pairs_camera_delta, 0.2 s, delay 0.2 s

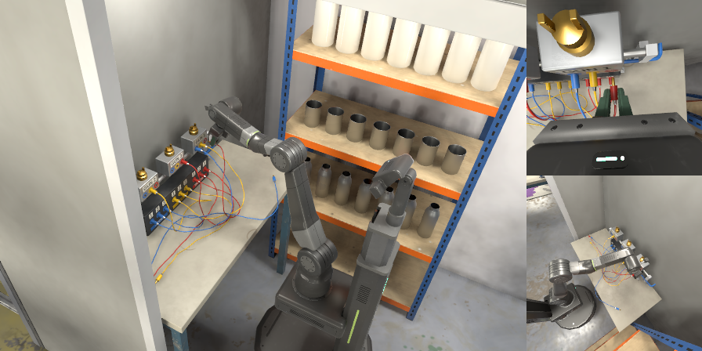R -214 -145 2031, -37 57 73, 48 -56 68, 12. Base. Camera 2256, 4 -75 -66

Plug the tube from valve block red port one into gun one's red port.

position x=+0 y=+2 z=+0 rotation rx=+0.0 ry=+0.0 rz=+0.0 grip=-12 | base forward=+0 left=+0 turn_left=+0.0
